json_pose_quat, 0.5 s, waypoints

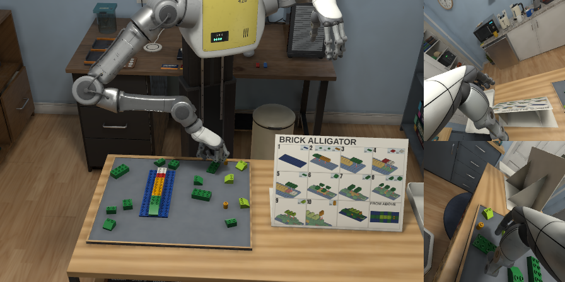R 371 -163 47, 0 0 -100, 65 76 -1, 25, tips 15 22 122, 17 79 123, 7 47 80, -11 44 71. L 578 97 552, 0 0 -100, -100 0 0, 104, tips 9 10 133, 25 -112 135, 6 -113 135, -11 -113 131. Base. Camera 1781 -710 1222, -76 29 -58, 36 93 1
{"right": {"position": [0.371, -0.163, 0.047], "rotation": [0.001, -0.344, -0.939, 0.003], "gripper": 0.025, "thumb": [0.015, 0.022, 0.122], "index": [0.017, 0.079, 0.123], "middle": [0.007, 0.047, 0.080], "ring": [-0.011, 0.044, 0.071]}, "left": {"position": [0.578, 0.097, 0.552], "rotation": [0.001, 0.708, -0.707, -0.001], "gripper": 0.104, "thumb": [0.009, 0.010, 0.133], "index": [0.025, -0.112, 0.135], "middle": [0.006, -0.113, 0.135], "ring": [-0.011, -0.113, 0.131]}, "base": [0.000, 0.000, 0.000]}

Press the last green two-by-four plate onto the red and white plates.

{"right": {"position": [0.371, -0.158, 0.040], "rotation": [-0.003, -0.347, -0.938, 0.004], "thumb": [0.016, 0.022, 0.122], "ring": [-0.011, 0.044, 0.072]}}
